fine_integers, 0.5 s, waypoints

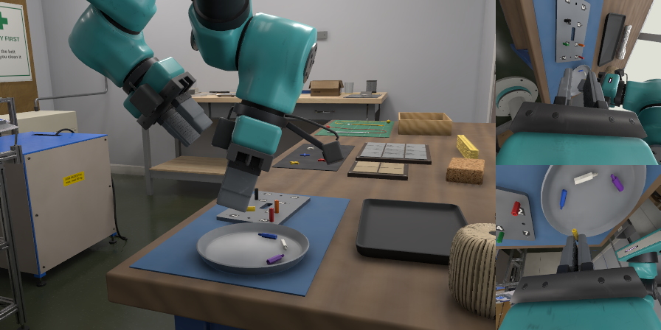R 650 -8 62, -28 20 -94, -76 -65 9, 5. L 708 115 135, 36 -59 -73, 12 -74 66, 22. Camera 249 -349 224, 77 60 -22, 62 -79 -2
64959,-775,6249,-27483,12872,5292,483,70800,11545,13458,24031,3099,3887,2189

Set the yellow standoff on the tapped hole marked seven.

66553,-1412,6355,-19127,23981,6599,0,70803,11546,13455,24032,3100,3887,2189
